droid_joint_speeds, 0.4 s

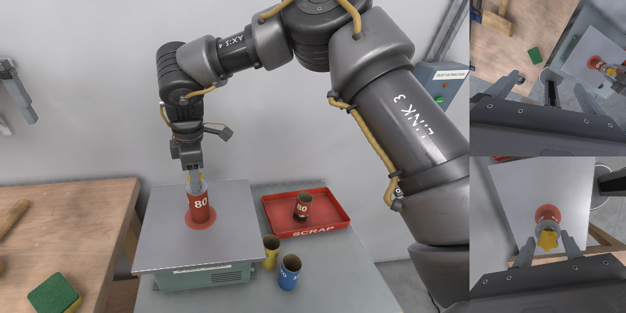R joints 122 5 -128 86 -57 34 -89, 572 -100 355, 0 0 -100, -99 17 0, 51. L joints 142 6 -139 67 -81 62 132, 568 212 582, 0 0 -100, 0 -100 0, 110. Torso joints 932. Base. Camera 131 -32 755, 74 -30 -61, -37 -93 0

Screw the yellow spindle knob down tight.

[0.07, -0.04, -0.14, 0.04, 0.18, 0.05, -1.95, 0.54, 0.00, 0.01, 0.00, 0.01, 0.00, 0.00, 0.00, 0.00, -0.001, 0.000, 0.000, 0.000]
